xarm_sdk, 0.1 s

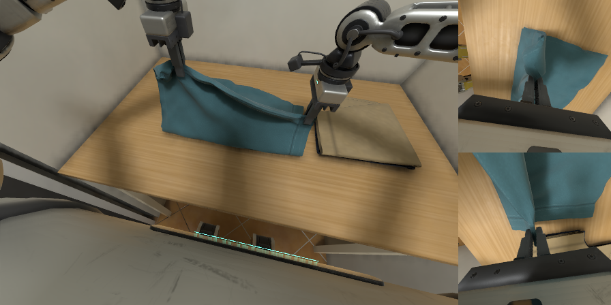R 464 -141 101, -1 0 -100, 100 0 -1, 9. L 466 213 197, -1 0 -100, 100 -1 -1, 4. Base. Head 12 57. Camera 109 14 412, 53 11 -84, 20 -98 0
right.set_servo_cartesian([464.3, -140.8, 101.5, -179.7, 0.1, 89.8])
right.set_gripper_position(68)
left.set_servo_cartesian([465.8, 213.2, 197.4, -179.7, -0.1, 89.4])
left.set_gripper_position(33)
base.move(0.0, 0.0, 0.0)
head.move(11.6, 57.2)

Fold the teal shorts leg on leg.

right.set_servo_cartesian([464.0, -140.8, 101.5, -179.7, 0.2, 89.8])
right.set_gripper_position(47)
left.set_servo_cartesian([465.6, 213.2, 197.6, -179.7, -0.2, 89.3])
left.set_gripper_position(0)
base.move(45.9, 0.0, 0.0)
